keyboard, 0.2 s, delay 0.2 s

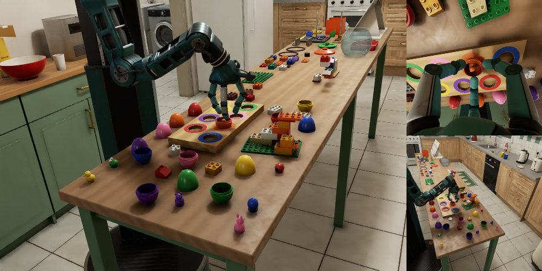R 41 404 1057, 0 100 -1, -94 -1 -34, 38, tips 0 -27 153, 24 14 152, -23 13 152. Base. Camera 487, -3 41 91, 100 8 0

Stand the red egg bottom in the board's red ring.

> d21 r7 w6 q6 z17 thumb 0 -10 0 index 8 5 0 middle -9 5 0
